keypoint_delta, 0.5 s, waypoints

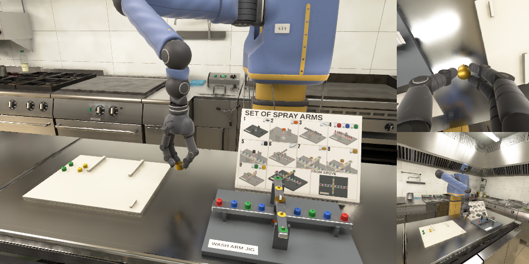R -65 442 867, 0 100 1, -83 0 56, 23, tips 0 -23 176, 15 21 178, -15 22 178. Base. Camera 565, 0 36 93, 100 0 0

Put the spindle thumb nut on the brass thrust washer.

R624478420493501522507501476t500506498i500496499m500494498 B500500500
